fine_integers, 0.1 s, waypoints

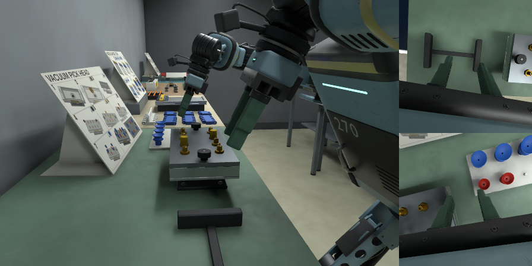R 529 -264 135, 37 0 -93, -2 -100 -1, 43. L 458 211 196, 42 -5 -91, -11 -99 1, 46. Base. Camera 541 596 309, -8 -96 -28, -100 8 0
52906,-26353,13500,-30784,291,-5970,4291,45827,21146,19610,30345,-1589,6731,4619,0,0,0

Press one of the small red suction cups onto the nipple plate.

54665,-29500,11500,-30839,489,-6012,4291,45861,21153,19579,30353,-1641,6706,4619,11,-31,2
